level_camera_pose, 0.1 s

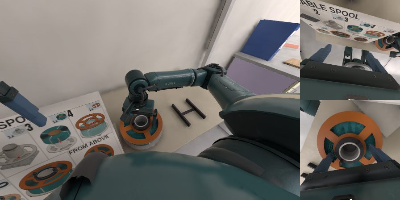R -42 392 250, 0 100 -1, -98 0 18, 110. L -275 171 82, 0 100 0, 89 0 46, 110. Base. Camera 484, 0 72 69, 100 0 0
R490598312500600499402500518110 L431543271500600500589500546110 B500500500

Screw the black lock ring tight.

R490592312500600500402500518110
